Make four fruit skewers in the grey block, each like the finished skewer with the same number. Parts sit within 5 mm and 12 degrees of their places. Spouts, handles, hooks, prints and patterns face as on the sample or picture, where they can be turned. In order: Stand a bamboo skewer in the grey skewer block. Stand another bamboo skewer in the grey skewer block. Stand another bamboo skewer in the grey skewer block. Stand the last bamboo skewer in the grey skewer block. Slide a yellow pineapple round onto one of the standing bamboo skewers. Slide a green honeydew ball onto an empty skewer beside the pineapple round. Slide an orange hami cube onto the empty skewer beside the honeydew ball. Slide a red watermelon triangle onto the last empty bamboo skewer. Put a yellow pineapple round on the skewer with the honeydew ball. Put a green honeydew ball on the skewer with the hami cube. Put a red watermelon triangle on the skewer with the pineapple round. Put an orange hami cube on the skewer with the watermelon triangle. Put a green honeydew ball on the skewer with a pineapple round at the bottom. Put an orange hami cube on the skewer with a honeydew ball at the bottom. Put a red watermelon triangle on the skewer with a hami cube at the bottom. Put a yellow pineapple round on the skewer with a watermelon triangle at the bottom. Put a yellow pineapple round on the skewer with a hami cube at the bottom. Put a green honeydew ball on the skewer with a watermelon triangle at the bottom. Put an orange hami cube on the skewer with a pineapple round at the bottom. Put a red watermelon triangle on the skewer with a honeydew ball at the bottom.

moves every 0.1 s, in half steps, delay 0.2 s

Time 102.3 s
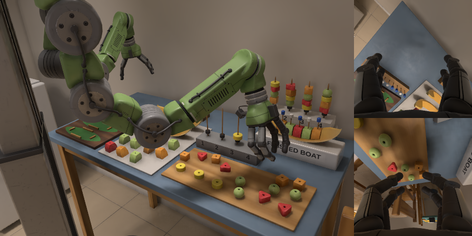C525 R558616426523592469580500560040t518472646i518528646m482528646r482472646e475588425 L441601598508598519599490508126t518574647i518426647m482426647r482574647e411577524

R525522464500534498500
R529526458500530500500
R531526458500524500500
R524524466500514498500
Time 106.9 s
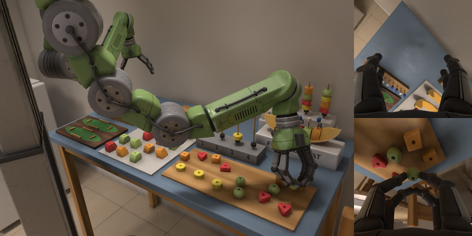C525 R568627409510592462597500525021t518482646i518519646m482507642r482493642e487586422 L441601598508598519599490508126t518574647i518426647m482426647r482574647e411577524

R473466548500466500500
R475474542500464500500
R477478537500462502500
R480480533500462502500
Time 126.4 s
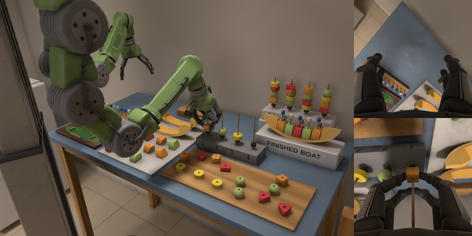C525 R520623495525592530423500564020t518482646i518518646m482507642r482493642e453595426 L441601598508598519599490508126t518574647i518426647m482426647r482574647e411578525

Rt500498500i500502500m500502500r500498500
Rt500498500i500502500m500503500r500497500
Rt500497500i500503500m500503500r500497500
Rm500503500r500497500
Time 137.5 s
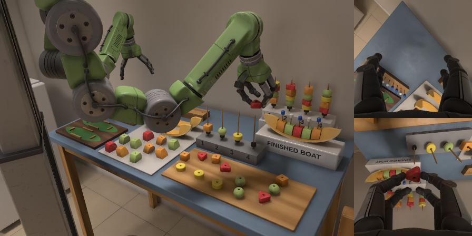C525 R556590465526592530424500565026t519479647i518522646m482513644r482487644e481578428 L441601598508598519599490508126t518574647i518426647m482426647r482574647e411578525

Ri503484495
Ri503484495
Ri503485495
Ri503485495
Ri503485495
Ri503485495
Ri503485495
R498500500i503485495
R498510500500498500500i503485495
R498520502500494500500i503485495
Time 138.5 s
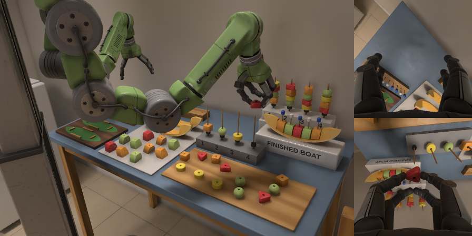C525 R556590465526592530424500565025t519480646i518521646m482507642r482493642e481578428 L441601598508598519599490508126t518574647i518426647m482426647r482574647e411578525

R498526500i503485495
R500528498i504485495
R498526498i504485495
R498526500i504485495
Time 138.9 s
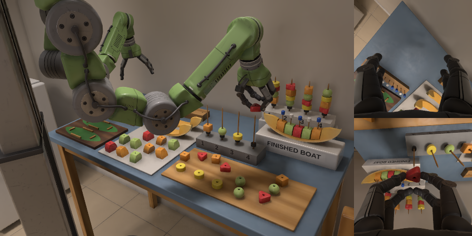C525 R556594466525592530423500563025t519480646i518521646m482507642r482493642e480580427 L441601598508598519599490508126t518574647i518426647m482426647r482574647e411578525

R498532500i504485495
R498540500i504485495
R496552500t499513496i504482494m500496498r500504498
R496560500t499515495i504479493m500493497r500507497
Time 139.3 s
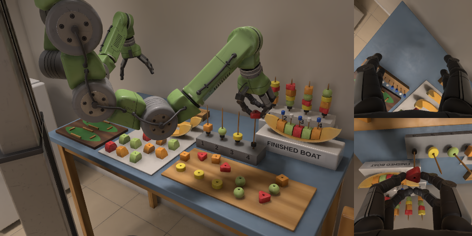C525 R556601466525592530423500563025t519480646i518521646m482507642r482493642e478583427 L441601598508598519599490508126t518574647i518426647m482426647r482574647e411578525

R498564500t500518493i504476490m500490495r500510495
R498564500t500519492i504473489m500488494r500512494
R496564500t501521491i504470486m500486492r500514492
R496562500t500522491i503469486m500485492r500515492
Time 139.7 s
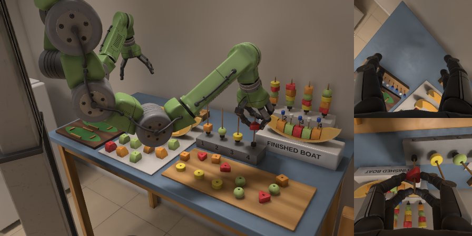C525 R556612466525592530423500563025t517480646i518521646m482506642r482494642e475588426 L441601598508598519599490508126t518574647i518426647m482426647r482574647e411578525

R496546500i503469486
R496528500t500517493i503476491m500489494r500511494
R498512500t500506498i501491498m500496498r500504498
R498502498t500499500i500501500m500501500r500499500
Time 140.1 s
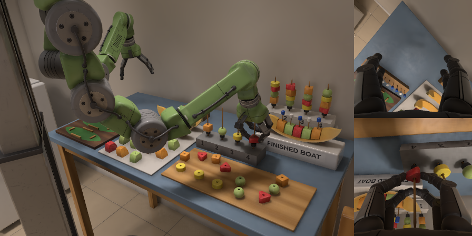C525 R556623466525592530423500563024t518480646i518520645m482505641r482495641e472591425 L441601598508598519599490508126t518574647i518426647m482426647r482574647e411578525

Rt500499500i500501500m500501500r500499500
Rt500499500i500502500m500502500r500498500
Rt500498500i500502500m500502500r500498500
Rt500495500i500505500m500508501r500492501
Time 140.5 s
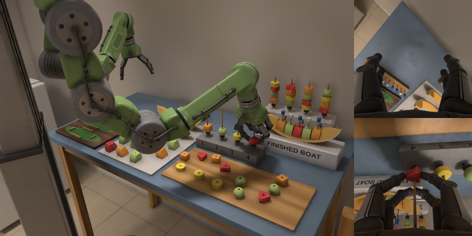C525 R556624467525592530423500563028t518478646i518522646m482507642r482493642e471592425 L441601598508598519599490508126t518574647i518426647m482426647r482574647e411578525

Rt501495500i500505500m500513503r500487503
Rt501498500i500503501m500514504r500486504
R498492498i500500501m500511503r500489503
R498484498
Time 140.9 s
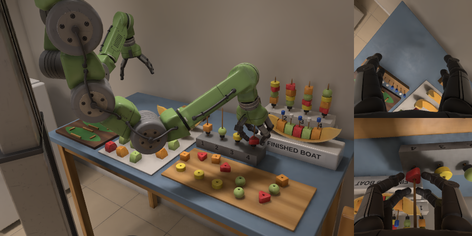C525 R556625467525592530423500563036t518474646i518526646m482514643r482486643e471592425 L441601598508598519599490508126t518574647i518426647m482426647r482574647e411578525

R498472498i500498500m500504501r500496501
R498456498
R492442495
R486434493
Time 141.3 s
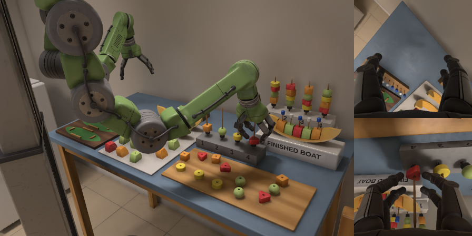C525 R556621466525592530423500563037t519474647i518527647m482524646r482475646e472591425 L441601598508598519599490508126t518574647i518426647m482426647r482574647e411578525

R475436488500502500500
R465444482500504500500t500498500i500502500m500502500r500498500
R454458475500510500500m500503500r500497500
R444470470500516502500t500498500i500502500
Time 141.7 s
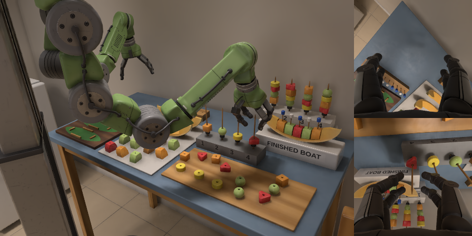C525 R553608465525592530423500564036t519474647i518526647m482526646r482474646e473588425 L441601598508598519599490508126t518574647i518426647m482426647r482574647e411578525

R432484465500520502500
R423498461500526500500i500501500
R417514458500530500500
R415528458500532502500
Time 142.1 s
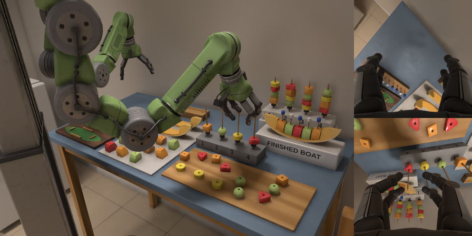C525 R541601459529592527431500572040t519472647i518528647m482528646r482472647e464589422 L441601598508598519599490508126t518574647i518426647m482426647r482574647e411578525

R417544458498532502500
R419554458498530502500
R425560461500524502500e395506459
R434560465500518502500
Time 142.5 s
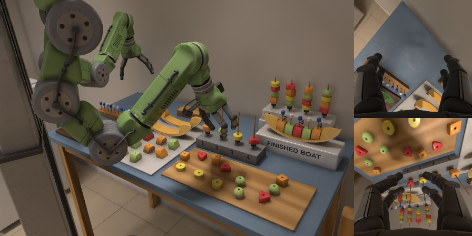C525 R523606450535592520450500586041t519472647i518528647m482528646r482471647e443594416 L441601598508598519599490508126t518574647i518426647m482426647r482574647e411578525

R446556472500512500500
R459552479500506500500
R475542486
R489530491500502500500
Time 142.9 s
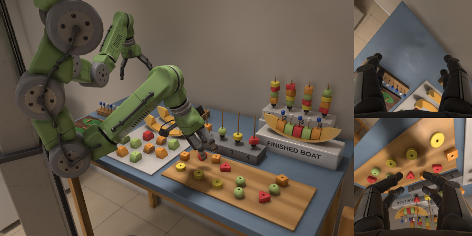C525 R509619442537592514463500593041t519472647i518528647m482528646r482471647e421595407 L441601598508598519599490508126t518574647i518426647m482426647r482574647e411578525

R494520496
R498510498
hold
hold
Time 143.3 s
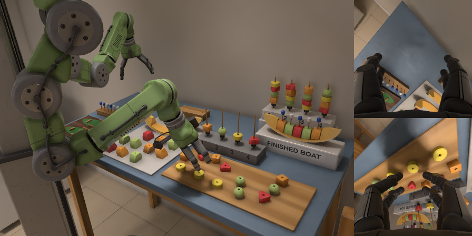C525 R505626440537592514464500593041t519472647i518528647m482528646r482471647e415594404 L441601598508598519599490508126t518574647i518426647m482426647r482574647e411578525

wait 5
R502502500
R504506500
R508510503
R512516503
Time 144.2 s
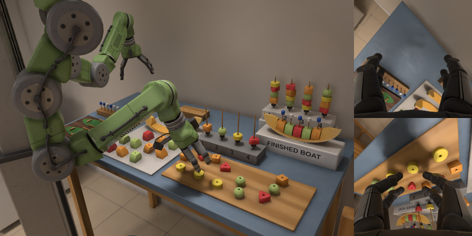C525 R506627440537592514464500593041t519472647i518528647m482528646r482471647e415594405 L441601598508598519599490508126t518574647i518426647m482426647r482574647e411578525

R514522503
R510526503
R504524502
R500522500
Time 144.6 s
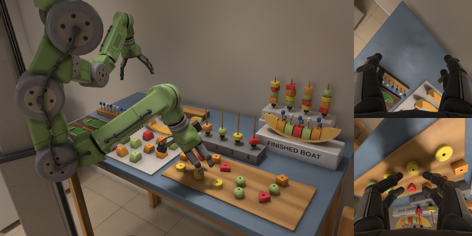C525 R508631441537592514464500593041t519472647i518528647m482528646r482471647e417595405 L441601598508598519599490508126t518574647i518426647m482426647r482574647e411578525

R498516498
R498510498t500503500i500497500m500498500r500503500
R500506498t500508500i500491500m500492500r500508500
R500504498t500512500i500488500m500488500r500512500
